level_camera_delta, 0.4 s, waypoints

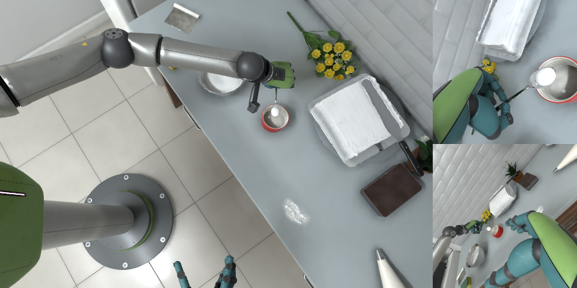R -37 688 -109, -9 15 98, 97 23 6, 96, tips 15 -12 123, 21 106 124, 4 106 125, -13 107 122, -28 104 102. L 178 861 398, 1 96 28, -100 0 5, 0, tips 18 -37 107, 19 -55 107, 7 -44 67, -11 -42 106, -21 -41 54. Camera 969, -1 97 23, 100 2 0

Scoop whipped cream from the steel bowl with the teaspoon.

R500500500 L500500501500500500501t500498499i501504498m500500500r500498502l500500500
